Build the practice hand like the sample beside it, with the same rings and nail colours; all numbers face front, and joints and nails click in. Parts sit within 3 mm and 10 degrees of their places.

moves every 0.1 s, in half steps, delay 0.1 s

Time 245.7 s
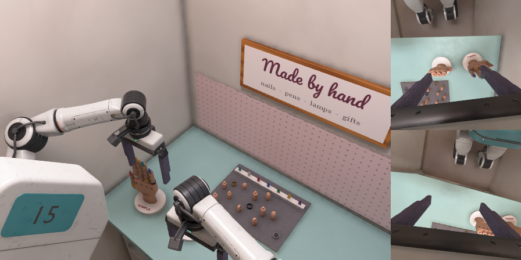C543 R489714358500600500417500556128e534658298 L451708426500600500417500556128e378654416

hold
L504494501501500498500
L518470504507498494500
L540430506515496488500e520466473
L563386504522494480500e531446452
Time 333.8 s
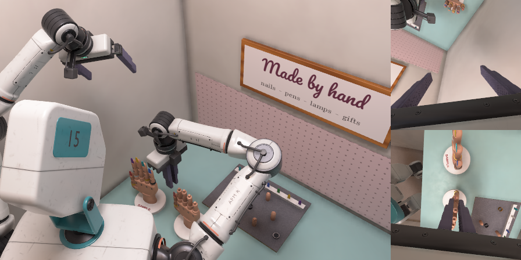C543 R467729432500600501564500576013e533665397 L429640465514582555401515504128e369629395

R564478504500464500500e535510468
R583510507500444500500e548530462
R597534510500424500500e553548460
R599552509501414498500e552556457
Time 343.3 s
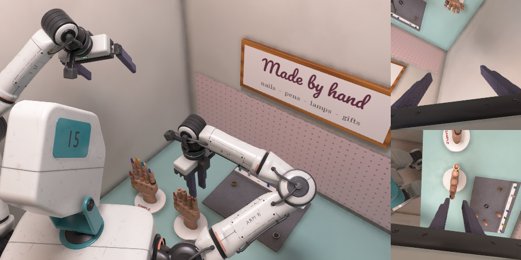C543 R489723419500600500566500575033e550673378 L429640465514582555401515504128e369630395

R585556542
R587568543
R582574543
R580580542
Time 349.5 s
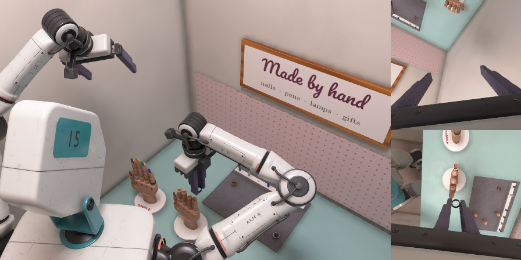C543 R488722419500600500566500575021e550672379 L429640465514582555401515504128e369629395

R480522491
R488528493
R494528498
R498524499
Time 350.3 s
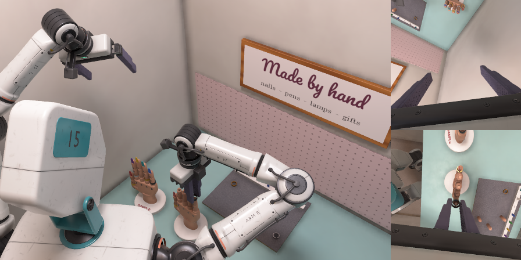C543 R484731417500600500566500575021e550675381 L429640465514582555401515504128e369629395

R502538501
R500548500
R501552498e502514501
R501542498
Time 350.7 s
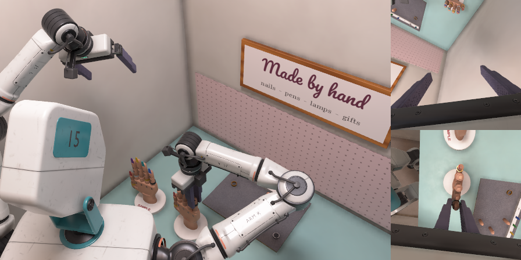C543 R485740417500600500566500575021e550678381 L429640465514582555401515504128e369629395

R500526500
hold
R500502500
hold
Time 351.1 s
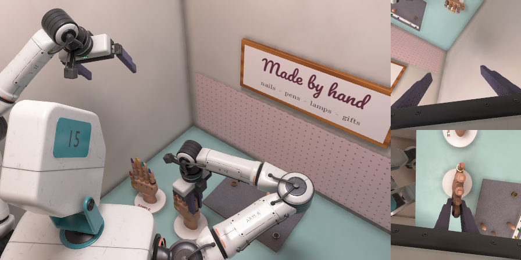C543 R485746417500600500566500575021e551680381 L429640465514582555401515504128e369629395

hold
R500500500500500500510
R500500500500500500509
hold
hold
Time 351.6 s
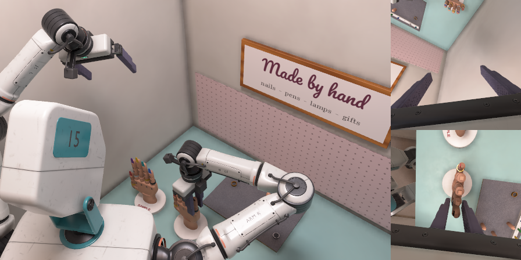C543 R485746417500600500566500575031e551680381 L429640465514582555401515504128e369629395

R500492500
R500480500
R500456500
R500428500
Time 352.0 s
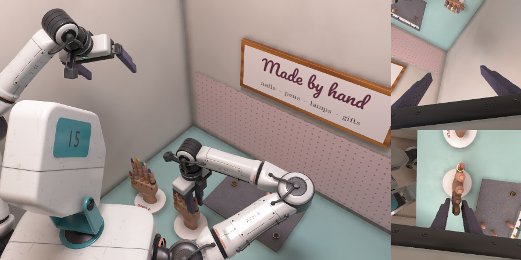C543 R485743417500600500566500575030e551679381 L429640465514582555401515504128e369629395

R502420501498500499486
R505426504e491466497
R520446514e499482491
R542474526e509504486
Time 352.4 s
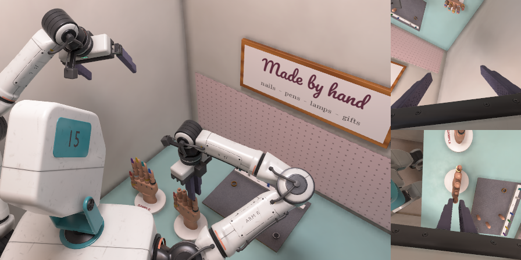C543 R486726418500600500566500575016e549673380 L429640465514582555401515504128e369629395

R562506540500500500500e515520482
R580530555
R591546561
R592556562501498498500
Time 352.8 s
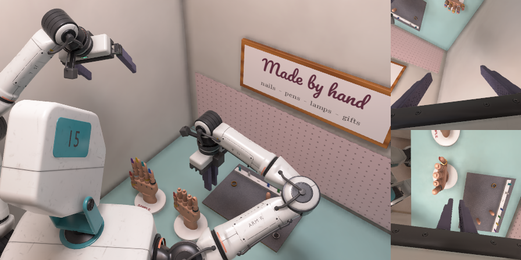C543 R501729428499600499566501575016e552677376 L429640465514582555401515504128e368629395

R592562562
R591564561
R591564561
R591564561503498499500e498516510
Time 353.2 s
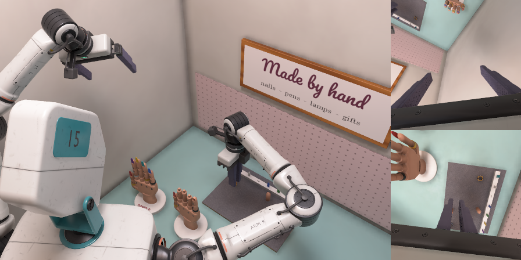C543 R522742441500600499565501576016e555684375 L429640465514582555401515504128e368629395

R591564561e494510515
R590564563
R585560559
R576550554
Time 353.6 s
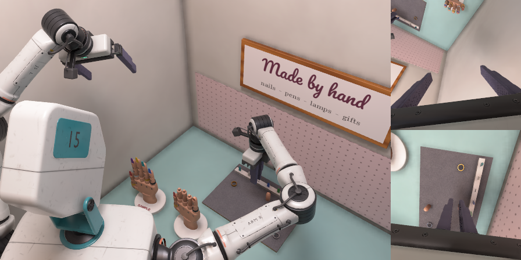C543 R542757454499600499565501576016e553687379 L429640465514582555401515504128e369630395

R559538543
R538524531
R521510518
hold
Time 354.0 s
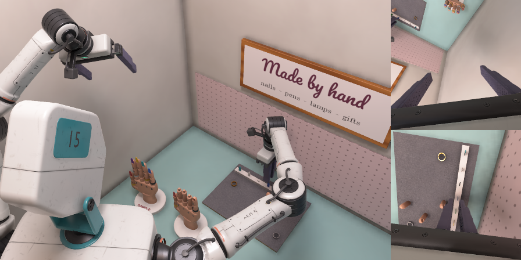C543 R553764462500600499565501576016e550691387 L429640465514582555401515504128e369630395

hold
R499500502
hold
R500506500
R500514500
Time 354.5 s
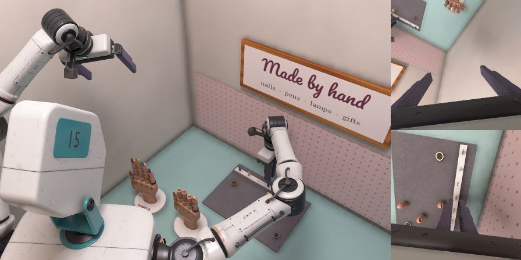C543 R554764462500600500565500576016e549691387 L429640465514582555401515504128e369630395

R500528500
R500540500
R500542500
R500532500
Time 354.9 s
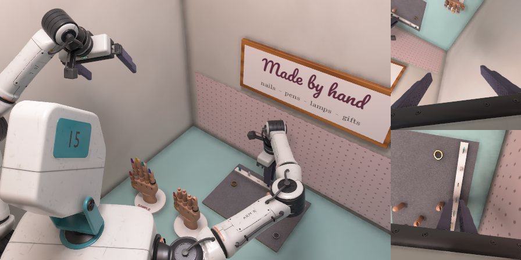C543 R554770462500600500565500576016e549693388 L429640465514582555401515504128e369630395

R500518500
hold
hold
R500500500500500500484
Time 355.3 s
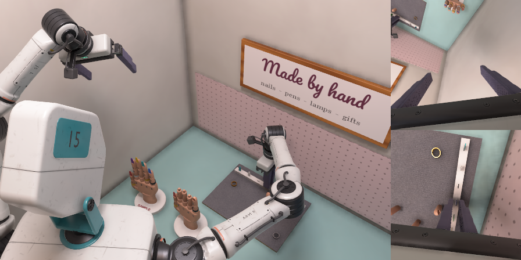C543 R554774462500600500565500576016e549695388 L429640465514582555401515504128e369630395

hold
hold
hold
hold
hold
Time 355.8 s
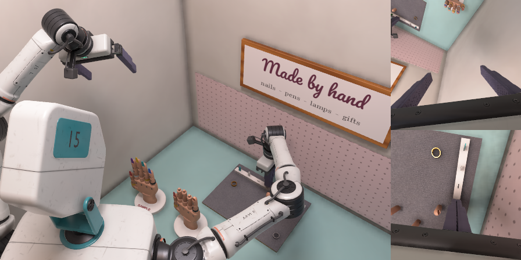C543 R554774462500600500565500576001e549695388 L429640465514582555401515504128e369630395

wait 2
R500488500
R498474499
R491452495
R479436488
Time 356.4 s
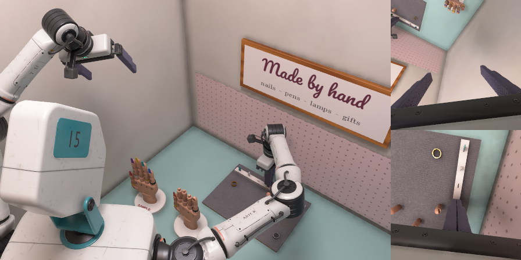C543 R554772462500600500565500576001e549694388 L429640465514582555401515504128e369630395

R455424477
R436420466
R427424460e510466472
R422430457e508474477
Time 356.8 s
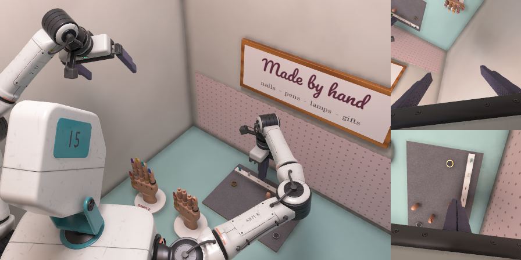C543 R544756457500600501565499576001e552688382 L429640465514582555401515504128e369630395

R417434453e505478481
R416438450497502501500
R415442447
R414444445499502502500
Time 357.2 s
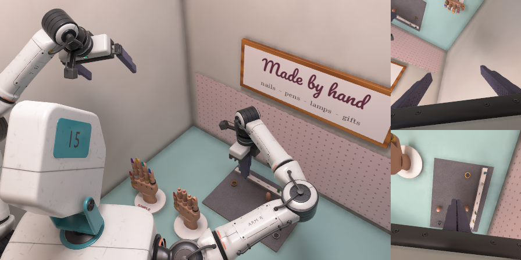C543 R527740447501600501565499576001e553683377 L429640465514582555401515504128e369630395

R414446443
R413448440
R412452438
R416456439
